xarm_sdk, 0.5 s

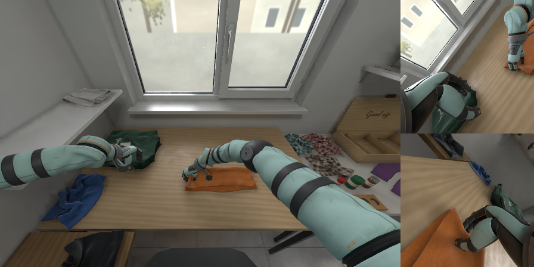R 469 56 866, 0 -1 -100, 1 100 -1, 23, tips 13 19 104, 18 55 105, 3 54 105. L 416 264 1081, 0 0 -100, -98 20 0, 36, tips 13 -15 104, 17 -64 105, 3 -63 105. Base. Head 0 40. Camera 84 2 1532, 75 0 -66, 0 -100 0
right.set_servo_cartesian([469.0, 56.4, 866.1, -179.7, 0.1, 179.3])
right.set_gripper_position(242)
right.move_thumb(12.8, 19.4, 104.4)
right.move_index(17.9, 55.5, 105.2)
right.move_middle(3.1, 54.5, 105.1)
left.set_servo_cartesian([416.2, 264.5, 1081.0, -179.8, 0.1, -101.3])
left.set_gripper_position(380)
left.move_thumb(12.9, -15.0, 104.0)
left.move_index(17.5, -63.8, 104.8)
left.move_middle(3.1, -63.5, 105.2)
base.move(0.0, 0.0, 0.0)
head.move(0.1, 40.1)

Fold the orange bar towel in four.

right.set_servo_cartesian([468.7, 52.4, 863.3, -180.0, 0.1, 179.3])
right.set_gripper_position(95)
right.move_thumb(12.5, 23.9, 104.6)
right.move_index(18.0, 46.3, 105.5)
right.move_middle(3.1, 45.6, 105.2)
left.set_servo_cartesian([416.2, 264.5, 1080.9, -179.9, 0.0, -101.3])
left.set_gripper_position(382)
left.move_thumb(13.0, -14.9, 104.0)
left.move_middle(3.0, -63.6, 105.2)
base.move(-0.1, -0.1, 0.0)
